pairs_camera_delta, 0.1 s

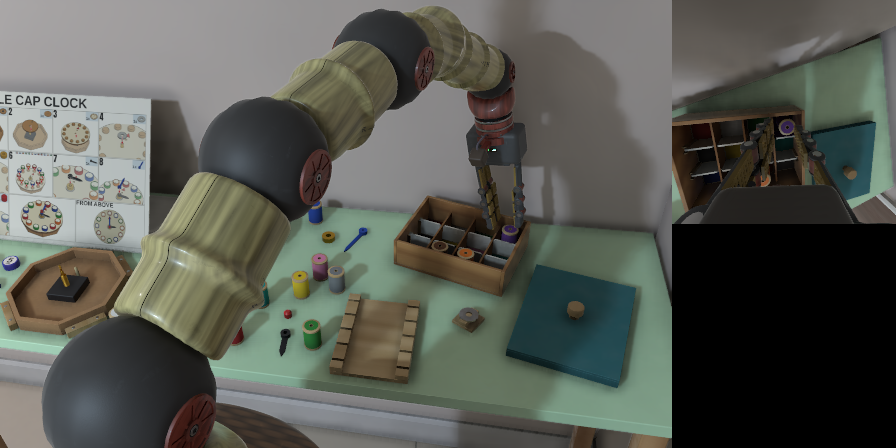R 312 -17 1249, 23 83 51, 85 9 -52, 34. Base. Camera 843, -5 -79 -61

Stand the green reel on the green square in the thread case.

position x=-8 y=-9 z=-12 rotation rx=+0.0 ry=+0.0 rz=+0.0 grip=+9
